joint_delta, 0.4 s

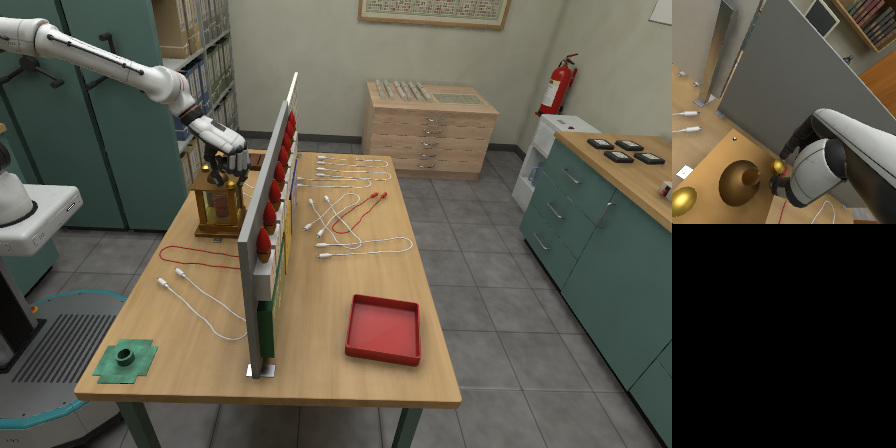R joints -2 18 92 -20 39 -3, 740 11 195, -1 -9 -100, 100 -1 -1, 18, tips 21 39 176, 22 95 178, 9 61 102, -14 57 93, -30 56 82. Torso joints 471. Base. Camera 993 -990 753, 5 82 -57, 100 -2 6

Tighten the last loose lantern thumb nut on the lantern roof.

R499509488496512497499t500500500i500499500m499500504r500500500l500500502 B500500500
